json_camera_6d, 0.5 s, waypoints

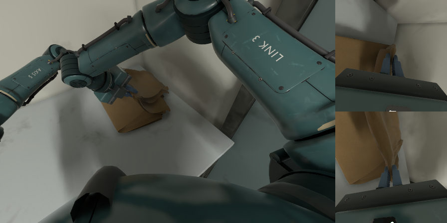R -127 -69 532, 41 12 91, 63 -75 -18, 9. L -253 -192 646, 46 -10 88, 51 -78 -36, 8. Base. Head -20 49. Camera 1320, 0 -66 -75
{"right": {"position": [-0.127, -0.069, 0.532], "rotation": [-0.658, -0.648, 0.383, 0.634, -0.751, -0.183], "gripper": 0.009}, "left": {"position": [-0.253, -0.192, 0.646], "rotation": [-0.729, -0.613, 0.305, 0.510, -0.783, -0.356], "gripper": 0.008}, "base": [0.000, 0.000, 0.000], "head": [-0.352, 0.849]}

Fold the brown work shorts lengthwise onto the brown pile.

{"right": {"position": [-0.150, -0.038, 0.543], "rotation": [-0.655, -0.659, 0.370, 0.661, -0.737, -0.143], "gripper": 0.006}, "left": {"position": [-0.275, -0.162, 0.657], "rotation": [-0.708, -0.627, 0.324, 0.541, -0.777, -0.320], "gripper": 0.006}, "base": [0.000, 0.000, 0.000], "head": [-0.352, 0.847]}
